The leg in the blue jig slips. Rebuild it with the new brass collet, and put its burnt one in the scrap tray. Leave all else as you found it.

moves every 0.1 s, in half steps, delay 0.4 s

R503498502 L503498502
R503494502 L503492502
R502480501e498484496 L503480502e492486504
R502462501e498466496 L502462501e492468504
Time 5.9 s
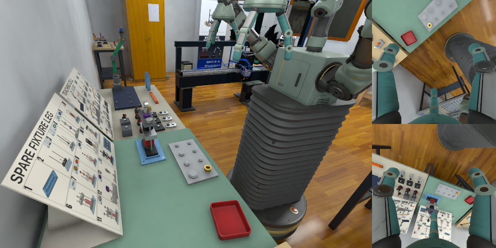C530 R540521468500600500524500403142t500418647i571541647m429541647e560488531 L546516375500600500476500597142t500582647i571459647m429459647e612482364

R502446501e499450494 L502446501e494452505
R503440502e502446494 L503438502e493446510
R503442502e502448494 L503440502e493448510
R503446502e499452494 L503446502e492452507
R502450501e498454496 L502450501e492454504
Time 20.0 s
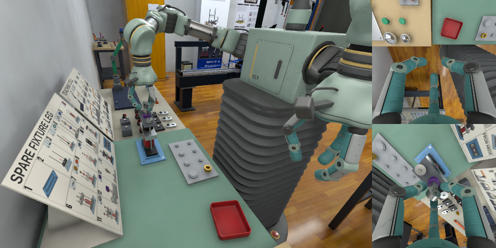C530 R466571404501600500448500586032t500476647i520512646m479512647e481501473 L559549309500600501421500561036t500526646i522487647m478487647e623504282

R504500501500632500500
R503500500500634500500
R501500501500634500500
R501500501500634500500
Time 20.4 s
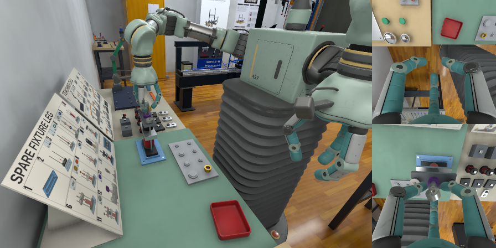C530 R467572404500600500528500596032t500476647i520512646m479512647e480504473 L559549309500600501421500561036t500526646i522487647m478487647e623504282

R501500501500632500500
R501500501500632500500
R501500501500632500500
R500500500500634500500
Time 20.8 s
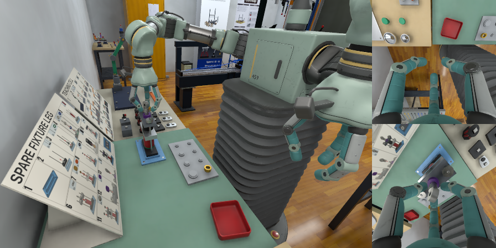C530 R467572404500600500590500543032t500476647i520512646m479512647e480507473 L559549309500600501421500561036t500526646i522487647m478487647e623504282

R501502501500634500500
R500502503500634500500
R501500504500632500500
R500500503499632499500
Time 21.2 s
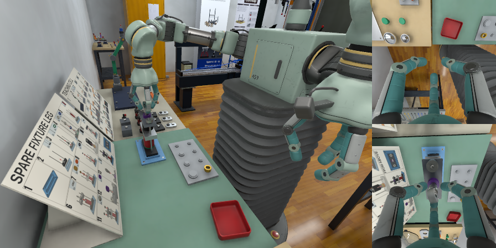C530 R467573404500600500593500463032t500476647i520512646m479512647e479511473 L559549309500600501421500561036t500526646i522487647m478487647e623504282

R503500503499632499500
R500500503500626500500
R501498504500588500500
hold
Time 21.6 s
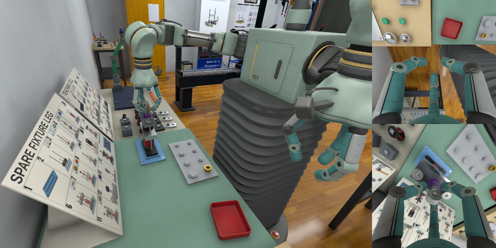C530 R467573404500600500535500406032t500476647i520512646m479512647e479515473 L559549309500600501421500561036t500526646i522487647m478487647e623504282

hold
hold
R501498501500500500500
Rt500504500i497498500m504498500
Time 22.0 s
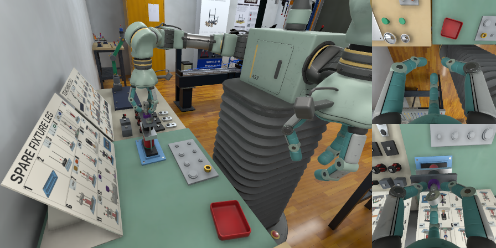C530 R467573404500600500477500403032t500476647i520512646m479512647e478519473 L559549309500600501421500561036t500526646i522487647m478487647e623504282

Rt500511500i491494500m510494500
Rt500503499i496497499m505497498
Rt500502500i499499500m502499500
Rt500501499i499499499m502499499
Rt500507498i494496497m507496497
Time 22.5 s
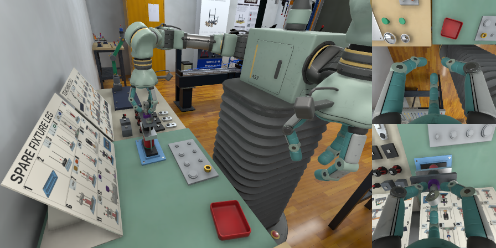C530 R467573404500600500477500403024t500481647i517510647m482510647e478519473 L559549309500600501421500561036t500526646i522487647m478487647e623504282

Rt500510496i488493494m512493494
Rt500510496i488493494m513493493
R503496503500492500500t500507497i491495496m510494495
R503494503500452500500
R501494501500406500500i492496496
